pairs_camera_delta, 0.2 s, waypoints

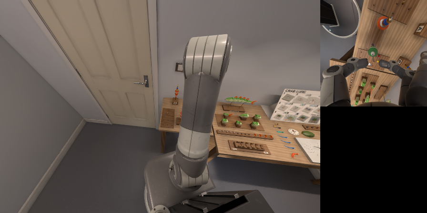R 288 28 845, 0 61 79, -15 -78 61, 27, tips 0 -26 158, 30 125 157, 0 23 160, -30 124 157. Camera 871, 0 -64 -77

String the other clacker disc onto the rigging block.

position x=+16 y=-29 z=-33 rotation rx=+0.1 ry=+0.6 rz=+0.4 grip=-12 thumb thumb_x=+0 thumb_y=+6 thumb_z=-3 index index_x=+0 index_y=-5 index_z=+4 middle middle_x=+0 middle_y=-9 middle_z=-4 ring ring_x=+0 ring_y=-3 ring_z=+3
